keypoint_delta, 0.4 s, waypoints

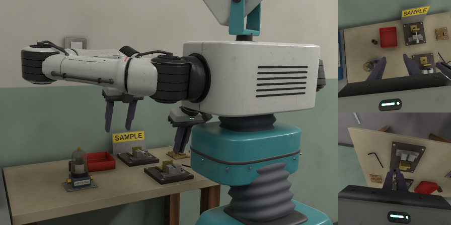R 44 356 1207, -19 92 33, -88 -1 -48, 11. L -170 265 1155, -19 92 34, 88 0 48, 63. Base. Camera 1249, 0 18 98, 100 -2 0

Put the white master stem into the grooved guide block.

R499514423496500497504500502 L500500500 B500500500
